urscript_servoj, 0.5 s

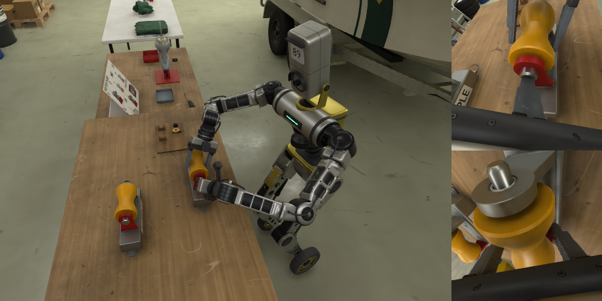R joints 67 32 -56 105 -122 85 162, 528 -70 114, 49 31 -82, -87 25 -42, 74. L joints 57 21 -35 76 -90 79 -85, 553 27 116, 9 -84 -53, -83 23 -50, 0. Torso joints 352. Base. Camera 845 754 961, -36 -66 -65, -88 48 1
servoj([1.1776, 0.5540, -0.9758, 1.8399, -2.1336, 1.4753, 2.8245]) # right
rq_move(84) # right
servoj([0.9893, 0.3591, -0.6036, 1.3290, -1.5731, 1.3713, -1.4872]) # left
rq_move(255) # left
set_torso([0.352])
set_base([0.000, 0.000, 0.0000])

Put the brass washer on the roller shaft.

servoj([1.3391, 0.6295, -0.9186, 1.8795, -1.9248, 1.7261, 2.6860]) # right
rq_move(141) # right
servoj([0.9895, 0.3534, -0.6064, 1.3301, -1.5723, 1.3691, -1.4853]) # left
rq_move(254) # left
set_base([0.000, 0.000, -0.0003])
